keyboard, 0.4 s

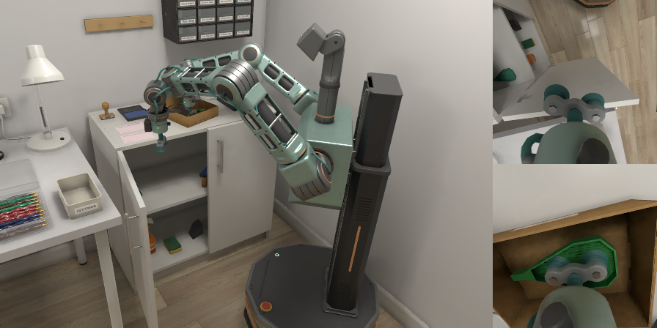R -222 748 1703, 8 99 8, -64 12 -76, 0. L -259 645 1212, 2 100 3, 1 3 -100, 40. Camera 1561, 2 50 87, 100 -4 0

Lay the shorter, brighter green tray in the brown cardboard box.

R> f6
